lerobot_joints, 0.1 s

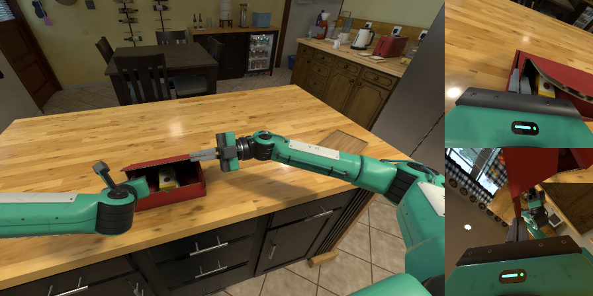R joints 58 52 -68 108 -22 36 39, 556 -73 195, 5 100 0, -59 3 -81, 2. L joints 94 35 -116 124 -165 81 116, 613 121 99, 88 1 -47, 6 -99 10, 2. Torso joints 681. Base. Head -17 39. Camera 137 -26 563, 74 -23 -63, -30 -96 0
{"right_j1.pos": 58.3, "right_j2.pos": 52.5, "right_j3.pos": -68.0, "right_j4.pos": 107.5, "right_j5.pos": -21.7, "right_j6.pos": 36.1, "right_j7.pos": 39.0, "right_grip.pos": 2, "left_j1.pos": 93.9, "left_j2.pos": 34.7, "left_j3.pos": -115.8, "left_j4.pos": 124.0, "left_j5.pos": -164.6, "left_j6.pos": 81.3, "left_j7.pos": 115.8, "left_grip.pos": 2, "t1.pos": 681.3, "forward.pos": 0.0, "left.pos": 0.0, "turn_left.pos": 0.0, "pan.pos": -17.2, "tilt.pos": 38.9}

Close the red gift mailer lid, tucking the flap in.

{"right_j1.pos": 57.0, "right_j2.pos": 52.3, "right_j3.pos": -66.9, "right_j4.pos": 107.7, "right_j5.pos": -22.8, "right_j6.pos": 36.2, "right_j7.pos": 35.4, "right_grip.pos": 0, "left_j1.pos": 94.1, "left_j2.pos": 34.7, "left_j3.pos": -115.6, "left_j4.pos": 123.9, "left_j5.pos": -163.7, "left_j6.pos": 81.2, "left_j7.pos": 115.4, "left_grip.pos": 20, "t1.pos": 681.1, "forward.pos": 0.0, "left.pos": 0.0, "turn_left.pos": 0.0, "pan.pos": -17.3, "tilt.pos": 38.9}
